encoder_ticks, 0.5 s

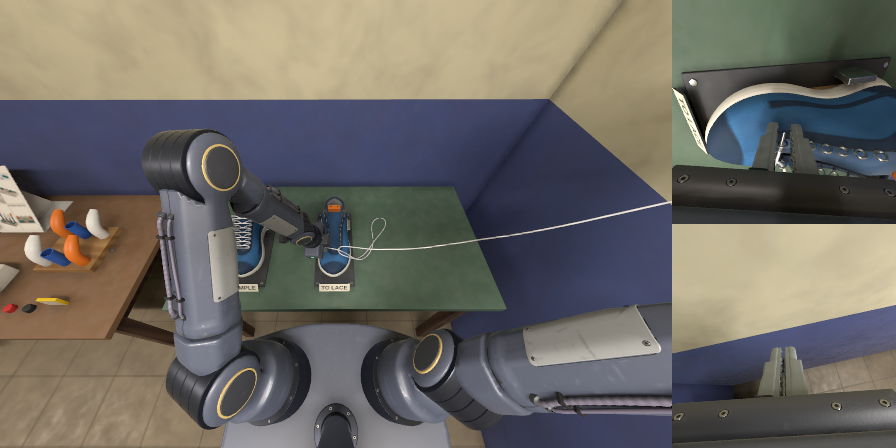R joints 31 2 5 50 -55 94 -129, 277 -636 633, -9 -64 -77, -99 14 0, 3. L joints -23 47 -10 117 -55 4 -27, 446 42 111, 28 -24 -93, 95 -7 31, 13. Torso joints 579. Base. Head 0 54. Camera 46 -1 803, 59 0 -81, 0 -100 0
2404,2075,2106,2620,1427,3113,586,3,1781,2579,1938,3382,1425,2090,1742,13,579,0,0,2048,2048,2662

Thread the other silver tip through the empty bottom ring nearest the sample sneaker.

2404,2075,2106,2620,1427,3113,586,0,1779,2585,1935,3379,1425,2087,1743,0,579,0,0,2048,2048,2662
